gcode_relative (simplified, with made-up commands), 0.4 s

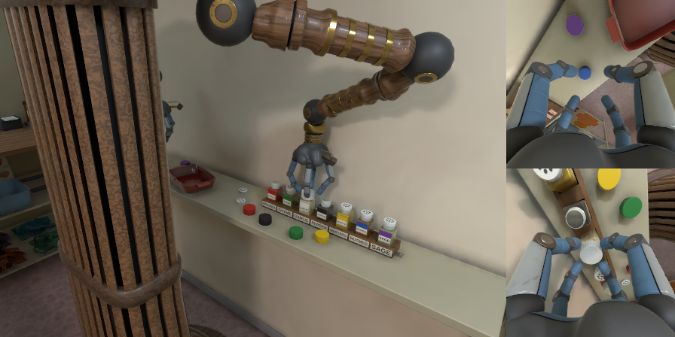R 507 -228 986, -1 0 -100, -39 92 1, 55, tips 0 -37 179, 37 0 179, 0 37 178, -37 0 179. L 441 560 1035, 1 0 -100, 0 -100 0, 75, tips 0 47 179, 47 0 179, 0 -47 179, -47 0 179. Base. Camera -485 -783 1531, 71 59 -39, 64 -77 1

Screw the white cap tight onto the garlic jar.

T1 G91 G1 X0.3 Y0.0 Z-7.7 A0.0 B0.0 C0.0 S45.7
T1 M100 (thumb) 0.0 4.8 0.5
T1 M100 (index) -4.7 0.0 0.2
T1 M100 (middle) 0.5 -4.5 -0.8
T1 M100 (ring) 4.0 0.1 0.0
